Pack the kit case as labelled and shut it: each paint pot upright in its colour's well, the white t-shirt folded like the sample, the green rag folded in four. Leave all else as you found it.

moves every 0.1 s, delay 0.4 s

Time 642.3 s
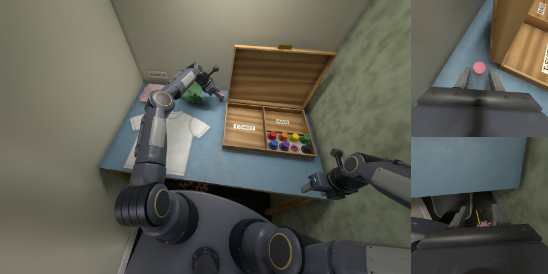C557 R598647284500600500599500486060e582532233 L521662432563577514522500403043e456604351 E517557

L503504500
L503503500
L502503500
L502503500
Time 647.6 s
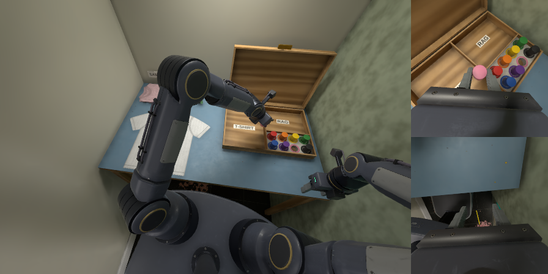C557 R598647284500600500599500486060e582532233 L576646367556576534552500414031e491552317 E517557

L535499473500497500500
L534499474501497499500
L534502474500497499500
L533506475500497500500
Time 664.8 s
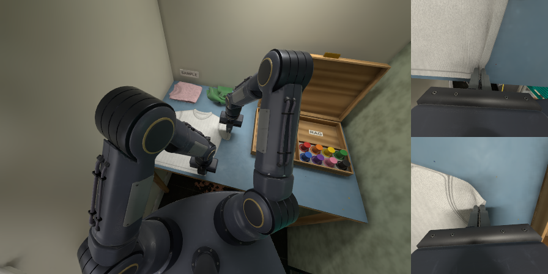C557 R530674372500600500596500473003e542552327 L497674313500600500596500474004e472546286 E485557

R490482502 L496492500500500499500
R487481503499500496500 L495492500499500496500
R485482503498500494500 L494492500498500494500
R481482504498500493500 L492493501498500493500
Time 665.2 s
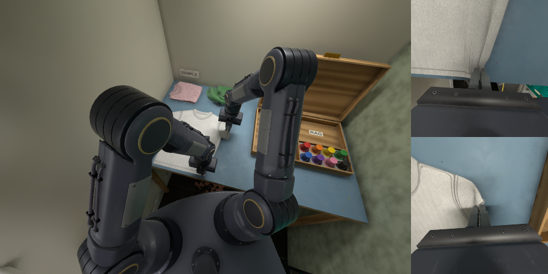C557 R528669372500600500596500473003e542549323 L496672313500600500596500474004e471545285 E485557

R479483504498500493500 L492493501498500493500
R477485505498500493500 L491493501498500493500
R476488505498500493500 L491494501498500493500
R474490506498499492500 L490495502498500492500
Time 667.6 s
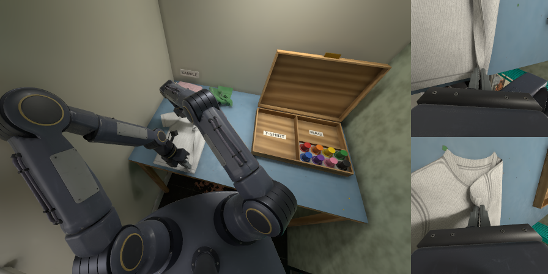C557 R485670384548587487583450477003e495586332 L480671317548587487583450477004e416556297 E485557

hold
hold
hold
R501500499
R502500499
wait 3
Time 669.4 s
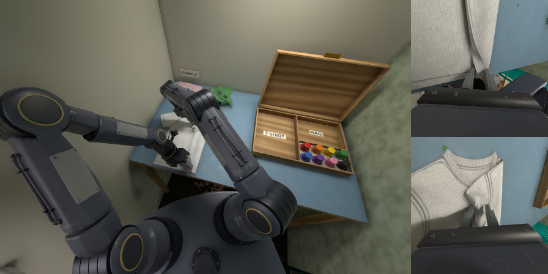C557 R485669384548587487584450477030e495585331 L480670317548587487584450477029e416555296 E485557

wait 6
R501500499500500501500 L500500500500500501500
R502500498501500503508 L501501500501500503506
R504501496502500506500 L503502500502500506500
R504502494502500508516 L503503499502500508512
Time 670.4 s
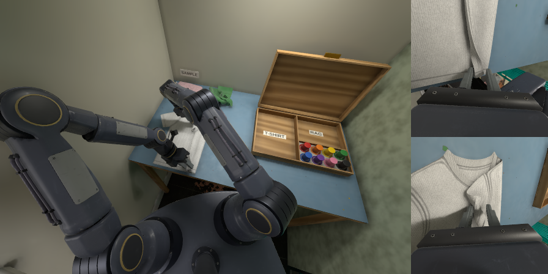C557 R485669384548587487584450477030e495585331 L480669317548587487584450477030e416555296 E485557

R504503494503500510500 L502504500503500511500
R502504495504500512528 L501504500503500512514
R499503496504500513500 L499503500503500512500
R495503499503500512512 L496502501504500512509
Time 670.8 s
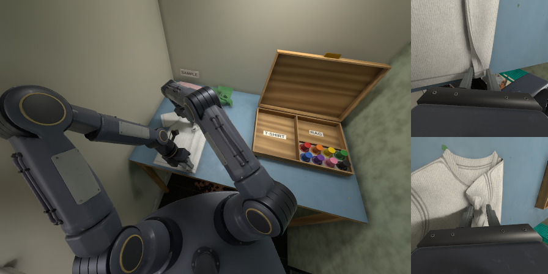C557 R486670383543590488586456476030e498579331 L480670318543590488586455476030e422552296 E485557

R493503501503500512500 L494502501504500513500
R491503502503500512500 L492501502503501513500
R487501503503500509500 L490500502502500509500
R483499504502500507500 L489499503502500506500
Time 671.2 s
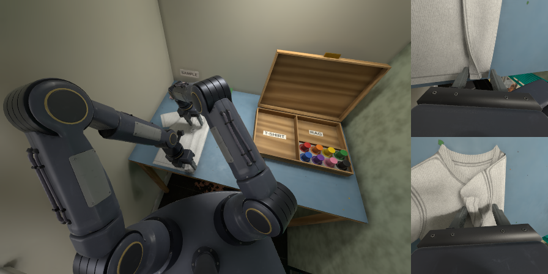C557 R486671381527596493593472474065e505570330 L480671318527596492593472475057e437547295 E485557

R480499504501500505500 L487499503502500505500
R481499505501500505500 L487498503502500505500
R481498504501500504500 L487498502501500505500
R481497504502500504500 L487499502501500504500
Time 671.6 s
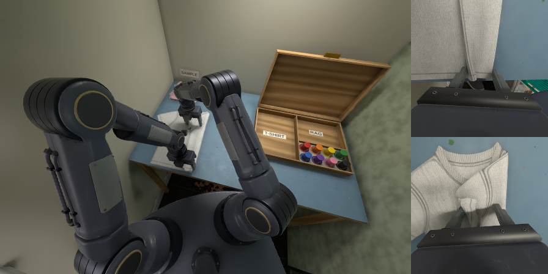C557 R482672382513599497596486474070e508568330 L477672319513599496596487474060e446545292 E485557

R481497504502500505500 L487498503501500504500
R481496505501500505493 L487497503501500504497
R484492504 L487494503501500503500
R486488503501500501492 L486491503
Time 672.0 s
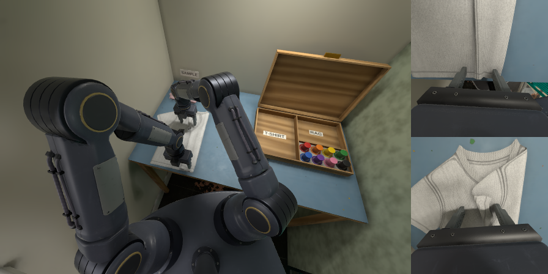C557 R472672385505600498596494474070e506571331 L471671321505600498596495473060e449543290 E485557

R488485502 L487490502
R489485502500500500492 L487490502500500500494
R490486502 L489490503
R492488501500500500496 L490491502
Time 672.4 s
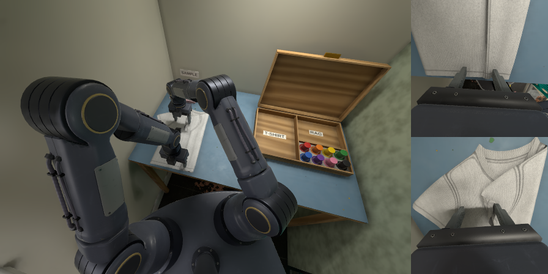C557 R466670387500600499596500473070e505573332 L465670322500600500596500473060e449542289 E485557

R495491501 L493493501
R497494500 L496496501
L499498500
hold
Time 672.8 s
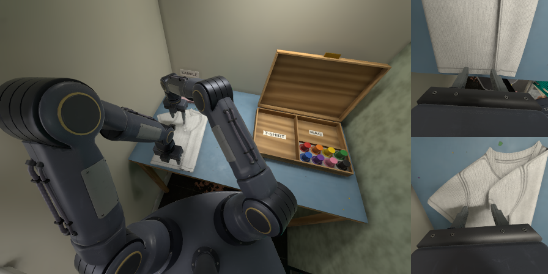C557 R461664388500600500596500474054e503573331 L460666324500600500596500473051e444540286 E485557

hold
hold
R500501500 L500501500
R498503500500500500495 L500503500500500500496
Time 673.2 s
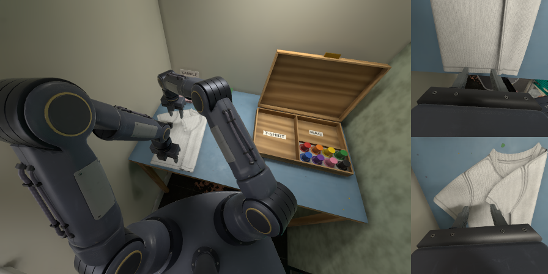C557 R459662389500600500596500473050e503573330 L458664324500600500596500473051e442539285 E485557

R497508500 L500506501
R495511500500500500492 L500508502500500500493
R494514501 L500510503
R494515501500500500494 L500512503501500500496
R494515501 L500512503
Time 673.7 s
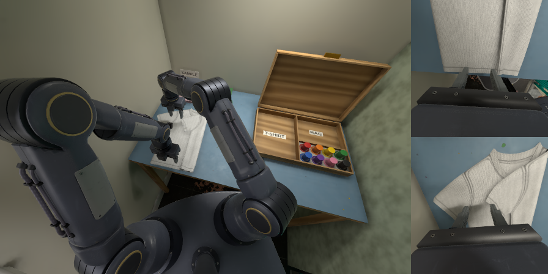C557 R458663389500600500596500473050e502575331 L458665324500600500596500473051e443540286 E485557

R495512501 L500510503
R496508500 L500506502
R498505500 L500503501
L500501500
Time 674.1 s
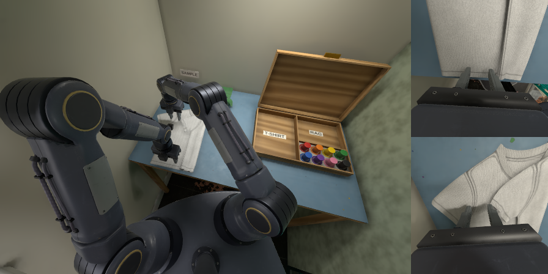C557 R456669390500600499596499473037e499581332 L458670326500600500596500473041e444543290 E485557

R500500499
hold
hold
hold
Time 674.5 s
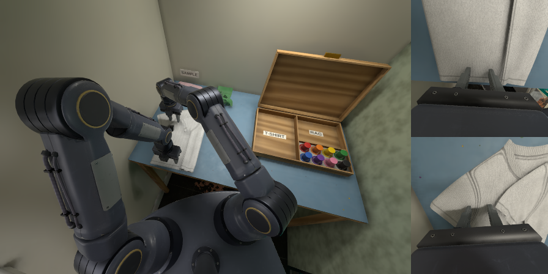C557 R454673390500600500596500473037e498583333 L458673327500600500596500473041e444545292 E485557

hold
R501500499 L500500499
R501501499 L501501499
hold
R500501499 L500501499
hold
R500501499 L500501499
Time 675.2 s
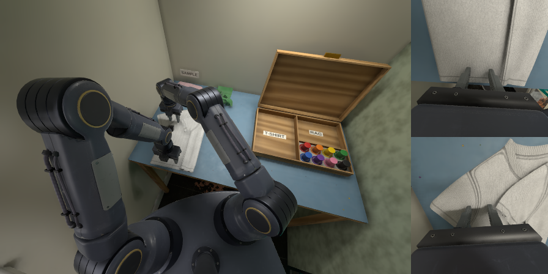C557 R454673390500600500596500473037e498584333 L457673327500600500596500473041e444545293 E485557

R501501499501500500497
R502501499 L502501499500500501497
R504500498 L504501499500500501508
R508500498500500500508 L506500498
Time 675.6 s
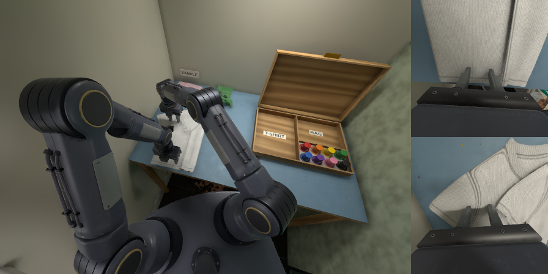C557 R454674390500600500596500473037e498584333 L457674327500600500596500473041e444545293 E485557

R510500497 L508500497
R512500496 L510501496
R514500495 L511500496
R516500495 L513500496
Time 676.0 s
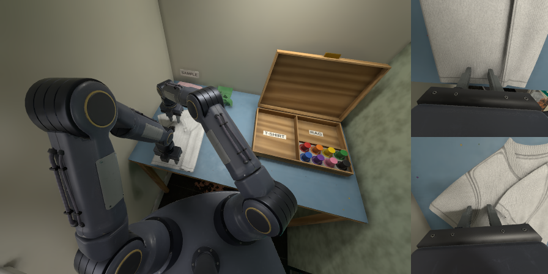C557 R455674390500600500596500473034e498583333 L458674327499600500596501473038e446546293 E485557

R515501496 L513500496
R515500496 L512500496
R515500495 L512501496
R514500496 L510500496
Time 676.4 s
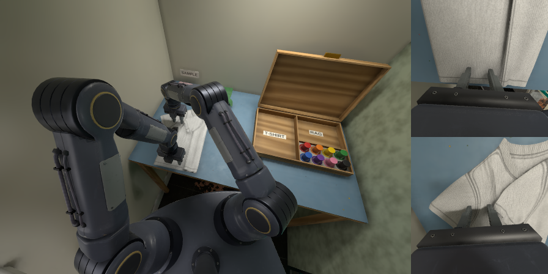C557 R460674388500600500596500473035e501579333 L462674326499600500596501473039e449545293 E485557

R511500496 L509500497
R508500497 L507501498
R505500498 L505500498
R503500499
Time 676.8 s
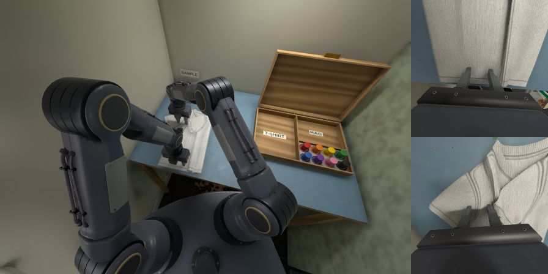C557 R467674387500600500596500473035e505574332 L468674324499600500596501473039e453545292 E485557

hold
hold
hold
R500498499 L501498499
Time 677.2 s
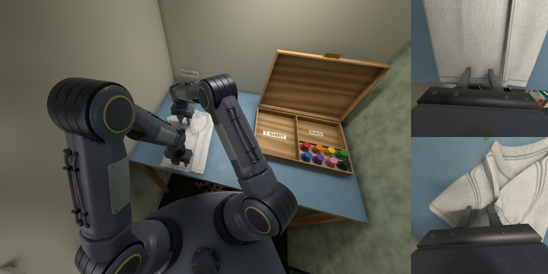C557 R469674386500600500596500473035e507572332 L470674324499600500596501473039e454545292 E485557

R499494499 L500494499
R497489500 L498489500
R493486501 L494487500500500500497
R486489502 L487490500
R479494504 L480494500500500500496
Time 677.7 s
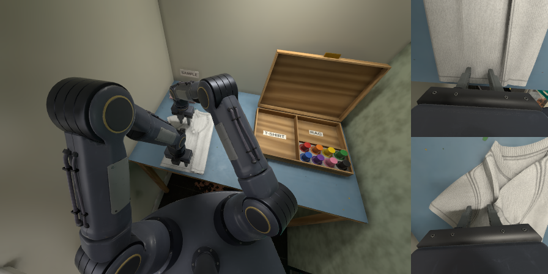C557 R469673386500600500596500473035e507571332 L470673323499600500596501473039e454545291 E485557

R477498505 L477498500
R476499505 L477499500
R476498505 L478499501500500500500
R478499504 L479499501500500500497
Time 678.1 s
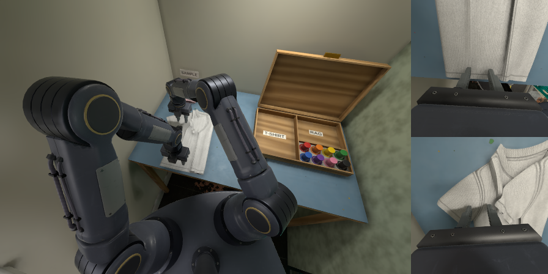C557 R465669387500600500596500474035e506571331 L466669324500600500596500473035e451542289 E485557

R482503504 L482503500
R487507503 L487507500
R493508501 L493508499
R498506500 L498506499
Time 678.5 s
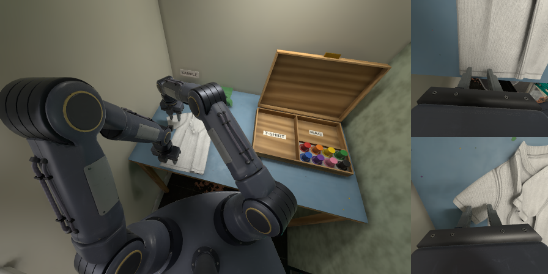C557 R454669390500600500596500474035e498581332 L455669324500600500596500473032e442542288 E485557

hold
hold
R501499499
hold
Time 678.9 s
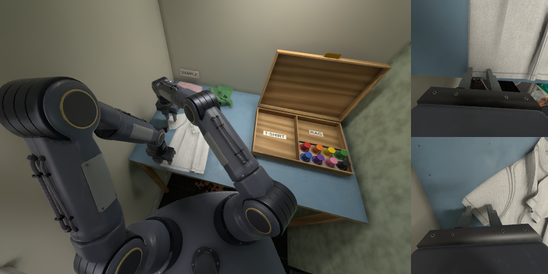C557 R450672390501600500596499473035e496587332 L451672324500600500596500473032e440543290 E485557

R501500499 L501500500
R501501499 L501501500
R501502499
R501503499 L500502499
R501503499 L500502499
R501502499 L500502499
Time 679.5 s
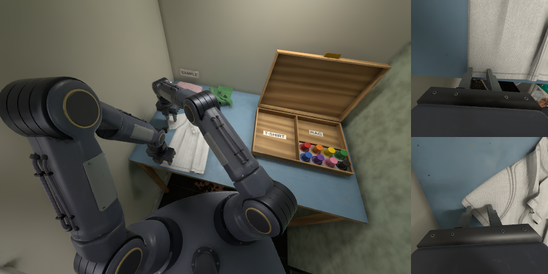C557 R450672391500600500596500473035e496587332 L452672325500600500596500473032e441544291 E485557

R500502499 L501502499
R500503499 L501502499
R501503499 L500502499
R501504499 L500502500
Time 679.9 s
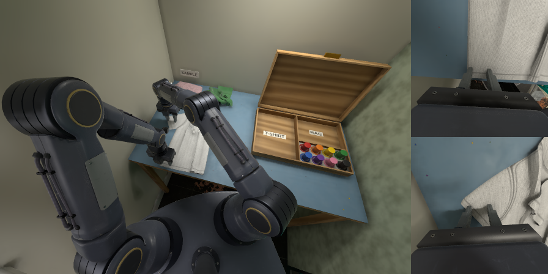C557 R450674391500600500596500473035e496588333 L451673324500600500596500473032e441544291 E485557

R501503499500500500493 L501503500500500500492
R502503498 L501503499
R503503498499500500492 L502502499
R504503498 L503502499
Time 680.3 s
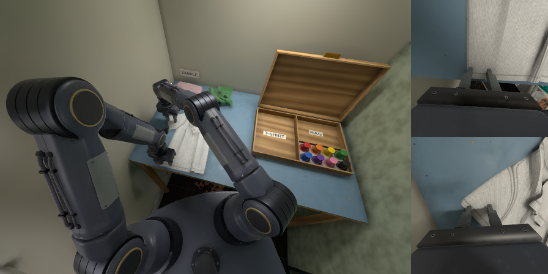C557 R450674391500600500596500473035e495588333 L451674325500600500596500473032e441545292 E485557

R505503498500500500492 L504502498500500500492
R505503498 L504501498500500500492
R505503498500500499492 L504502498500500500492
R505502498 L503502498500500500493
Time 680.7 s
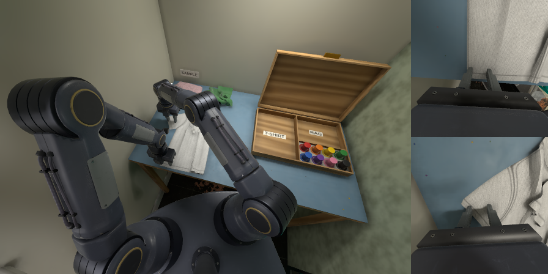C557 R450674391500600500596500473028e496588333 L452674325500600500596500473029e441545293 E485557

R505502498500500499495 L503502498500500500495
R505503497 L503502498
R504503497500500500497 L503501498500500500497
R504502498 L503502498
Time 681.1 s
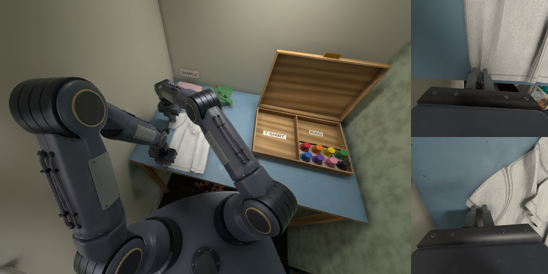C557 R452674391499600500596501473012e497586333 L453674324500600500596500474013e442545293 E485557

R505503498 L503502498
hold
R503502498
hold
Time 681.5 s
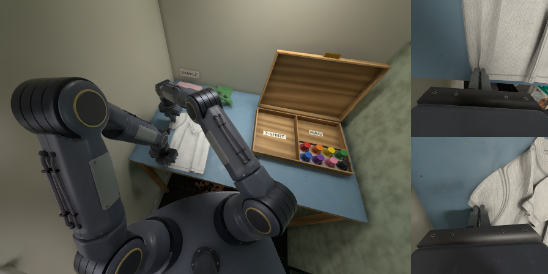C557 R453674390499600501596501474004e498584333 L454674324500600500596500474004e443545292 E485557

hold
hold
R503498498 L502500498
R504492498 L502498498
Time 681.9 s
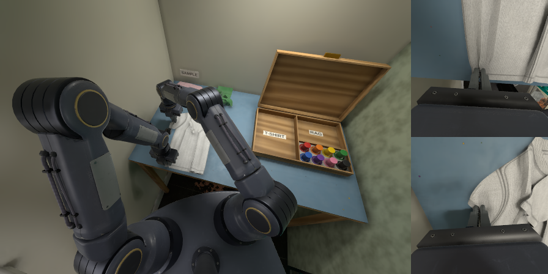C557 R454674390499600501596501474004e498584333 L455674324500600500596500474004e443545292 E485557

R504487498 L502496498
R505483498 L502494499
R508482497 L503493499500500501500
R511482496500500501500 L503493499500500502500
R513481496500500503500 L504492498501500503500
R515481495501500505500 L504492498501500504500
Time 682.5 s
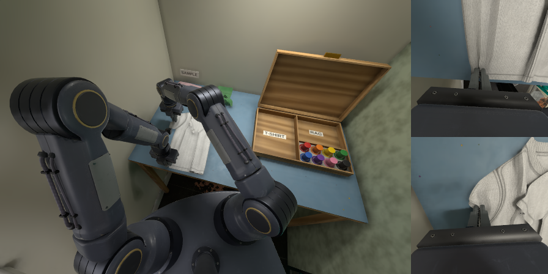C557 R455672389500600500596500474004e499581332 L455673323500600500596500474004e443544291 E485557

R518482494501500505500 L505492498502500505500
R520483494501500505500 L506493498502500506500
R523484493502500506500 L507493498502500507500
R525486493502500506500 L507494498502500506500
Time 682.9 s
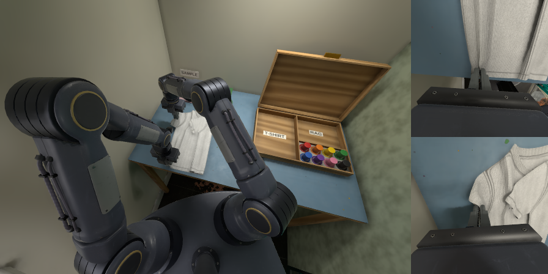C557 R459664388498600501596502474004e503573331 L456671323498600501596502474004e446542289 E485557

R526489492501500506500 L507495497501500506500
R526492492501500506500 L507496497501500506500
R528495492502500507500 L508497497502500507500
R527498492502500506500 L508498497502500507500
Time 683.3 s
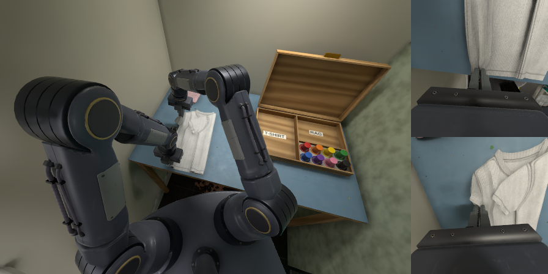C557 R469656385488599503596512474003e517558327 L459667323488599504596512474004e456540284 E485557

R527502491502500506500 L508499497502500506500
R525505492501500506500 L507500498502500506500
R522507493501500506500 L506502497502500506500
R521510494502500506500 L505503497501500506500
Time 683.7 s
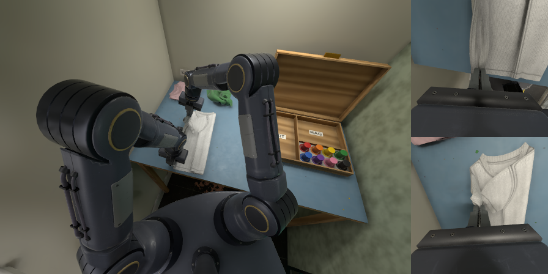C557 R480653382479598506594522474003e530551325 L462666322479598506594522474004e466540281 E485557

R518512494502500506500 L505503497501500505500
R516514495501500505500 L504503498502500505500
R513514495501500505500 L503504499502500505500
R511514496501500505500 L503505499501500505500
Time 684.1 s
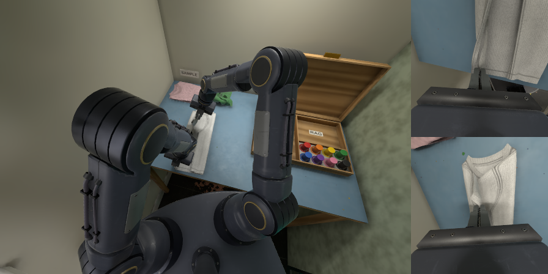C557 R490656380471595508592530475003e541550324 L465666321470595508592531475004e475542279 E485557

R508514497501500504500 L502504498501500504500
R505514497501500503500 L501504498501500503500
R503512497501500502500 L500504498
R502510498 L501503499500500501500
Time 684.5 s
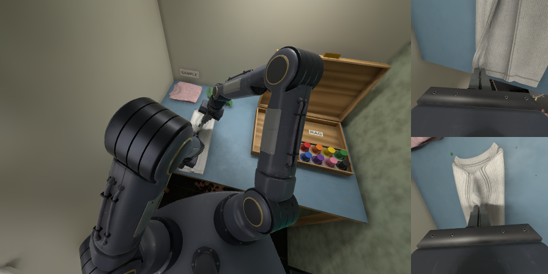C557 R496662378464593509589537475003e548552326 L466668321464593510589538476004e481545277 E485557

R501506499 L500502499
hold
hold
hold
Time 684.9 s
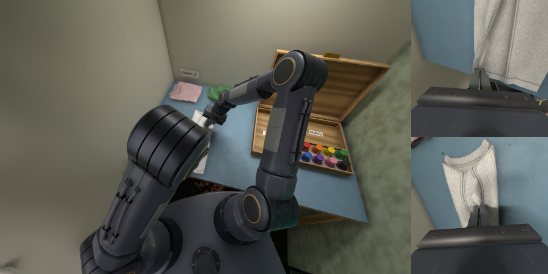C557 R499668377459591511588542476003e553556329 L467670320459591511588542476004e486548277 E485557

R500499499
R500499499500500500510 L500499499500500500510
R500498499500500500508 L500498499500500500509
R499497499501500500522 L500498499500500500523
R499497499 L499497499
R499497499500500500517 L499497499501500500519
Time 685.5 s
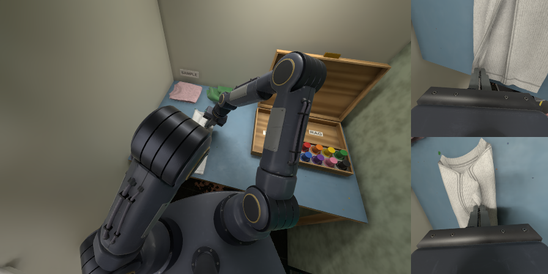C557 R500669377459591511588542476003e553556329 L467671320459591511587542476004e486548277 E485557

R499497499 L499497499
R500496499
L500498499
R499499499500500500503 L500499499
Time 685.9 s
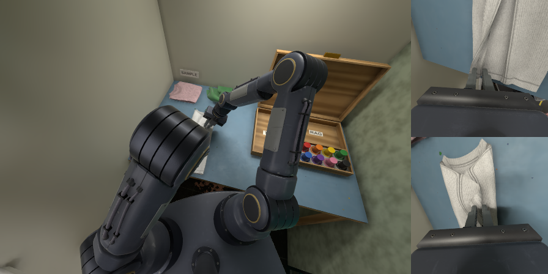C557 R500669377459591511588542476011e553556329 L467670320459591511587542476013e486548277 E485557

R497500499500500499500 L499500500500500498500
R496500499500500497508 L497501501499500497507
R493501498499500494500 L496501502498500494500
R490502497498500492513 L496501502498501492517
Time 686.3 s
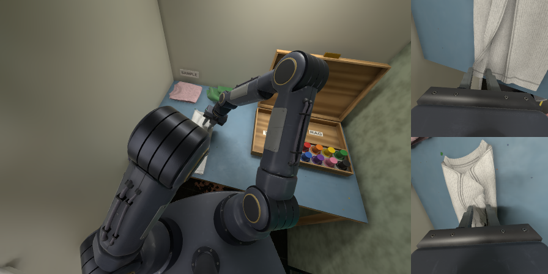C557 R500668377459591511587542476030e553555328 L467669320459590511587543476030e486547276 E485557

R492503496497500489500 L496502502498500490500
R497504496497500488515 L499503501497500488512
R504503497497500488500 L505503499496500487500
R510503496497500488500 L508502497497500488500
